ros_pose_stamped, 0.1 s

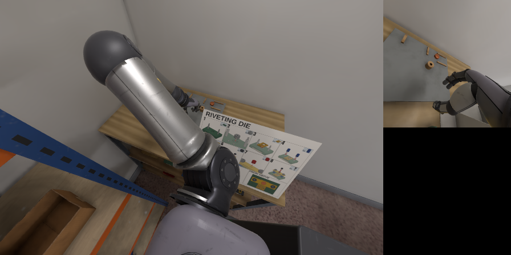R 260 -496 130, 1 0 -100, -62 -79 0, 40, tips 12 13 104, 20 65 105, 5 66 105, -9 34 56. Base. Head -67 55. Camera 78 -68 649, 22 -52 -82, -92 -39 0
pose: {position: {x: 0.2600, y: -0.4962, z: 0.1297}, orientation: {x: -0.945, y: 0.327, z: -0.004, w: 0.000}}
gripper: {position: 0.0400}
thumb: {thumb_x: 0.0124, thumb_y: 0.0129, thumb_z: 0.1043}
index: {index_x: 0.0202, index_y: 0.0653, index_z: 0.1052}
middle: {middle_x: 0.0047, middle_y: 0.0657, middle_z: 0.1049}
ring: {ring_x: -0.0087, ring_y: 0.0339, ring_z: 0.0555}
base: {forward: 0.0000, left: 0.0000, turn_left: 0.000}
head: {pan: -1.173, tilt: 0.965}

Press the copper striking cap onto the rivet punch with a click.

pose: {position: {x: 0.2516, y: -0.5228, z: 0.1248}, orientation: {x: -0.973, y: 0.231, z: -0.007, w: -0.002}}
gripper: {position: 0.0399}
thumb: {thumb_x: 0.0125, thumb_y: 0.0128, thumb_z: 0.1043}
index: {index_x: 0.0202, index_y: 0.0654, index_z: 0.1052}
middle: {middle_x: 0.0047, middle_y: 0.0658, middle_z: 0.1048}
ring: {ring_x: -0.0088, ring_y: 0.0339, ring_z: 0.0556}
base: {forward: 0.0000, left: -0.0002, turn_left: 0.000}
